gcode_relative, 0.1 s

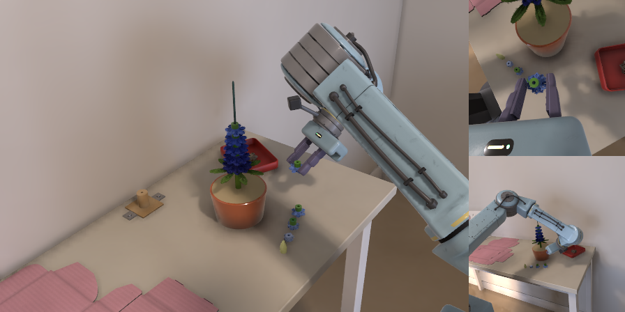R 552 -222 97, 33 70 -64, 91 -41 2, 33. Camera 64 521 665, 56 -64 -53, -77 -64 -4

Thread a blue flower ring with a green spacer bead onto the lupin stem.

G91 G1 X5.6 Y7.2 Z21.7 A0.0 B0.0 C0.0 S27.0
